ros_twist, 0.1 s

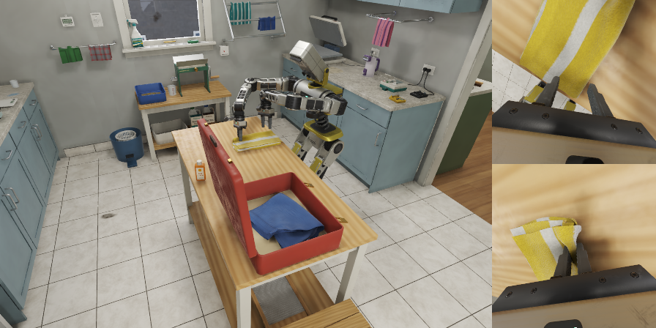R 545 -92 872, 14 28 -95, -11 -95 -29, 12. L 352 -80 922, 8 22 -97, 20 -96 -20, 54. Base. Camera 1322 1417 1818, -40 -73 -56, -88 48 -1

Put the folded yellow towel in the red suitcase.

right_twist: {linear: {x: 0.000, y: 0.000, z: 0.000}, angular: {x: 0.00, y: 0.00, z: 0.00}}
right_gripper: {position: 0.006}
left_twist: {linear: {x: -0.005, y: 0.004, z: 0.010}, angular: {x: -0.18, y: -0.41, z: 2.04}}
left_gripper: {position: 0.054}
cmd_vel: {linear: {x: 0.000, y: 0.000}, angular: {z: 0.00}}
